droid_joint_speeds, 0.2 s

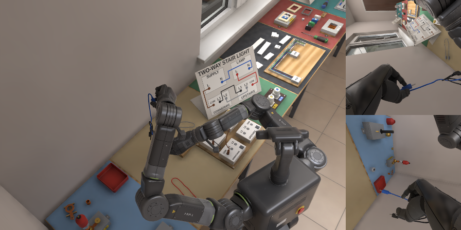R joints 108 -4 -73 95 61 -56 -21, 425 263 284, 76 31 -57, -38 93 0, 16, tips 15 25 125, 15 68 126, 6 44 74, -10 40 66, -21 39 60. L joints 152 52 -83 86 101 -82 -45, 474 285 546, 76 31 -57, -38 93 0, 2, tips 17 -35 125, 16 -57 126, 7 -45 63, -10 -43 56, -22 -42 51. Torso joints 204. Base. Camera -217 588 1379, 55 -30 -78, -51 -86 -3

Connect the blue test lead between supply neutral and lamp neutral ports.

[0.03, 0.02, 0.00, -0.18, 0.27, 0.14, -0.30, 0.84, 0.000, 0.000, 0.000, 0.000, 0.000, 0.000, 0.000, 0.000, 0.000, 0.000, 0.000, 0.000, 0.000, 0.000, 0.000, 0.01, -0.01, 0.00, -0.01, 0.00, 0.00, 0.00, 1.00, 0.000, 0.000, 0.000, 0.000, 0.000, 0.000, 0.000, 0.000, 0.000, 0.000, 0.000, 0.000, 0.000, 0.000, 0.000, -0.002, 0.000, 0.000, 0.00]
